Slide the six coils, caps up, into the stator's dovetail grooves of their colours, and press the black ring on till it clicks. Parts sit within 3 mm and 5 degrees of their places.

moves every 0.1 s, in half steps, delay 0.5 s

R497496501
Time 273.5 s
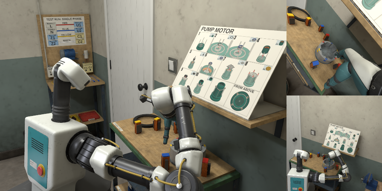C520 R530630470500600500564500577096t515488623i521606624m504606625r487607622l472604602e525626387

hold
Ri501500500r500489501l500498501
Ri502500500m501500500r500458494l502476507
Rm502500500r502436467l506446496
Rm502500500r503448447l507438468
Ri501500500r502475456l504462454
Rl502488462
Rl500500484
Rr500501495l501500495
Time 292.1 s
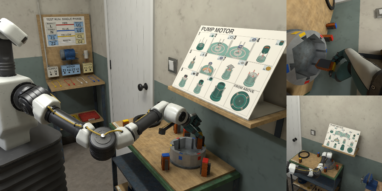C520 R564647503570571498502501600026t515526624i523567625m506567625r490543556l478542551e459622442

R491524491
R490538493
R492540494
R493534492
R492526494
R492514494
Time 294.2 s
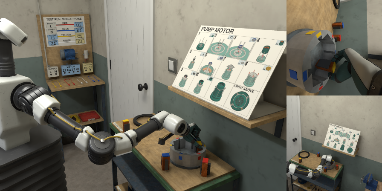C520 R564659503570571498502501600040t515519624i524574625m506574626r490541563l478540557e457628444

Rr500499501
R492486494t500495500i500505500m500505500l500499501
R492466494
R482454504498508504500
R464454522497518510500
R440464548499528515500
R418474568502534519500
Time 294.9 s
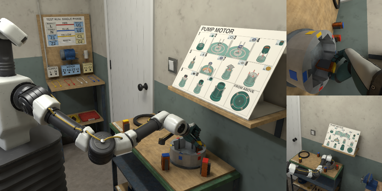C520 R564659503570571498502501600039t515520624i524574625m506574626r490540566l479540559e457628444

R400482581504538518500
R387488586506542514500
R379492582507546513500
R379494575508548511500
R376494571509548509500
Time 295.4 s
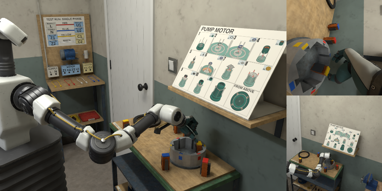C520 R557651510564576489514502599049t515515624i524579625m506579626r490540566l478539560e457631448

R380494564509546509500
R392496553507540508500
R415496539504532506500
R444498525502520505500
R472500510501510503500
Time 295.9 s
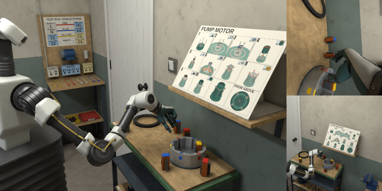C520 R532649528549583475545501589049t515515624i524579625m506579626r490540566l478539560e450648467

hold
hold
hold
hold
hold
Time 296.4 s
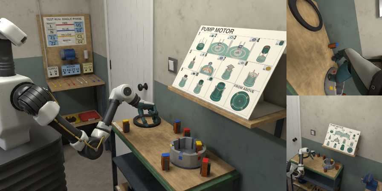C520 R508648540535588467570499571049t515515624i524579625m506579626r490540566l478539560e433660499

B499499502
B495494509
B490487520
B485480531
R501498494500500500500 B480474540
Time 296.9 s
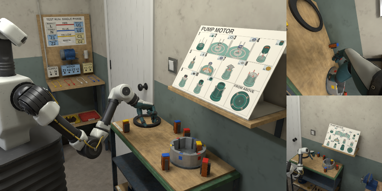C520 R508648540534588467571499571049t515515624i524579625m506579626r490540566l478539560e433660499

B477469546
B475466551
B474464554
B473463557
B473462557
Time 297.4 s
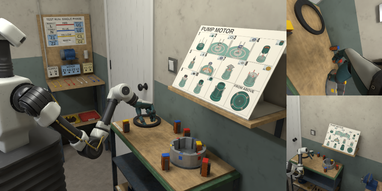C520 R506648544537588469564499576049t515515624i524579625m506579626r490540566l478539560e435660496

B474465553
B477468548
B480473541
B484479532
B488485523
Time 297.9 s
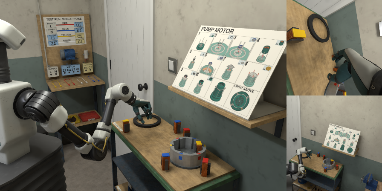C520 R502648551543588477548499588049t515515624i524579625m506579626r490540566l478539560e441660491

R494498499 B493492513
hold
hold
hold
hold
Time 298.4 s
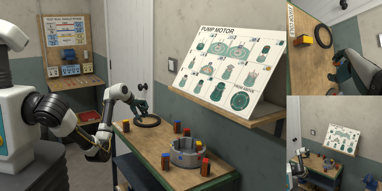C520 R499648555545588483536499593049t515515624i524579625m506579626r490540566l478539560e445660489

hold
R481502511506516505500
R460504525513532509500
R437508544518552514500
R426508552519562516500
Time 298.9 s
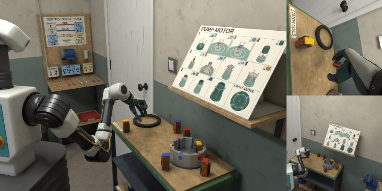C520 R498648556545588484535499594049t515515624i524579625m506579626r490540566l478539560e445660489

R417510556520570519500
R421510554518570518500
R436510541512562515500
R458508526507548513500
R477506511503528508500
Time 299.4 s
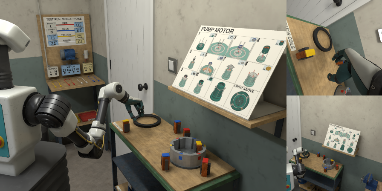C520 R488650563532593481561495579049t515515624i524579625m506579626r490540566l478539560e431658499

R489502503501512503500
hold
hold
hold
hold
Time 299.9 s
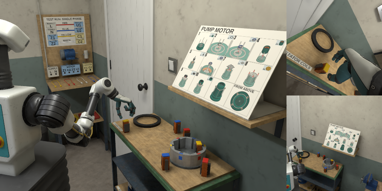C520 R474652572511597480590498543049t515515624i524579625m506579626r490540566l478539560e419650510

hold
R499500497
hold
hold
R498500499
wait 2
R496514498t500504500i500499500m500498500
R496530498503498499500t500511499i500496500m500495499r500500498l501501498
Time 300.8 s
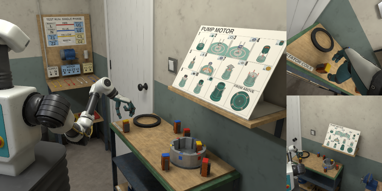C520 R474652573511597480591498542049t515515624i524579625m506579626r490540566l478539560e419649510

R495538497t500506500i500495500m500494500r499500500l501500500
R497532496t500504500i500495500m500495500r500500501
R496522498500500500500t500502500i500495500m500495500r500500501l500500501
R496516498i500495500m500495500
Rt500503500i500495500m500495500
Rt500498500i500495500m500495500
Ri500495500m500499500
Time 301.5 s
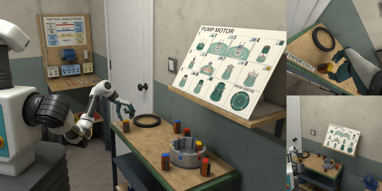C520 R474658573511598481590498543037t515523624i524575625m506574625r490540565l479539559e419652507

Rt500505499i500498499m500497499
Rt501516497i499494498m500493497r500500497l500500498
Rt502525494i499490497m500489496
Rt502524493i498488496m499488495r500500497l501500497
R497488496503494499500t502524493i498486496m499487495r500500497
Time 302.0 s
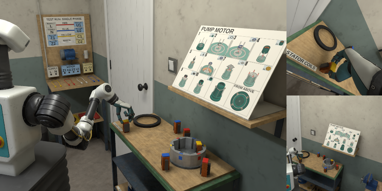C520 R474661573511598481590498543030t515524624i524569626m506568626r490540566l479539560e418653506

R496472495504484500500m499486495r500500497l501501497
R496454491508464497500m500487495r500500497
R495442488513444497500r500500497l500500498
R492438485514428494500t501525492r500501497l500500498
R490436484515422492500
